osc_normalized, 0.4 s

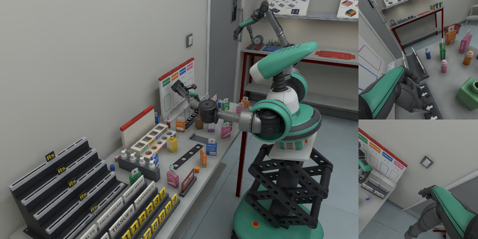R 443 -399 1237, 0 0 -100, 100 0 0, 96, tips 15 -12 123, 21 106 124, 4 106 125, -13 107 122, -28 104 102. L 590 -42 864, -33 0 -94, -2 100 0, 24, tips 15 -20 124, 16 -74 125, 6 -43 74, -10 -40 66, -21 -39 60. Base. Camera -129 1293 1675, 47 -73 -51, -85 -52 -3

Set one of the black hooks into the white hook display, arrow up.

[0.000, 0.000, 0.000, 0.000, 0.000, 0.000, -1.00, 0.000, 0.000, 0.000, 0.000, 0.000, 0.000, 0.000, 0.000, 0.000, 0.000, 0.000, 0.000, 0.000, 0.000, 0.000, 0.003, 0.000, -0.053, 0.000, 0.000, 0.000, 0.49, 0.000, 0.000, 0.000, 0.000, 0.000, 0.000, 0.000, 0.000, 0.000, 0.000, 0.000, 0.000, 0.000, 0.000, 0.000, 0.000, 0.000, 0.000]
